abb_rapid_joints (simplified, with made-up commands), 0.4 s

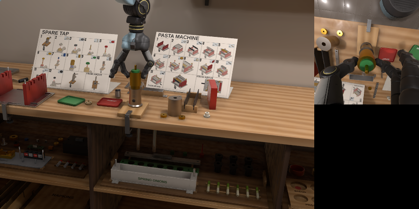R joints 39 40 6 89 -4 52 -127, 668 -421 162, 0 1 -100, -10 100 1, 43, tips 0 -35 176, 30 95 177, 0 32 178, -30 98 176. Torso joints 557. Camera -794 -851 600, 91 21 -35, 23 -97 3
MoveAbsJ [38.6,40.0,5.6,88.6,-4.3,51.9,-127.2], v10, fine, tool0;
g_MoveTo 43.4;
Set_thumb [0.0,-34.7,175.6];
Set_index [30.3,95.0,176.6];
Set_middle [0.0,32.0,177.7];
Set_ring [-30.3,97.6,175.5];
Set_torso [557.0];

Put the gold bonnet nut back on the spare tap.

MoveAbsJ [38.7,40.3,5.6,88.7,-4.3,51.6,-127.3], v10, fine, tool0;
g_MoveTo 28.8;
Set_thumb [0.0,-20.6,172.0];
Set_index [30.3,94.9,176.7];
Set_middle [0.0,11.0,171.0];
Set_ring [-30.3,97.4,175.7];
